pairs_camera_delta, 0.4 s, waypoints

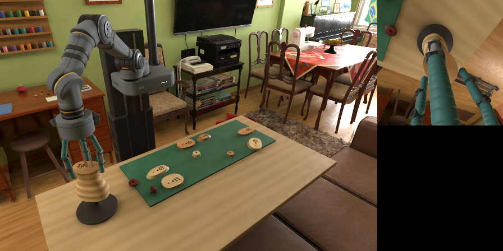R -339 142 816, 0 87 49, 34 46 -82, 88. Base. Camera 1526, -1 -87 -49

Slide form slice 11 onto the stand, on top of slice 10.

position x=+20 y=-15 z=-14 rotation rx=-0.2 ry=+0.2 rz=+0.0
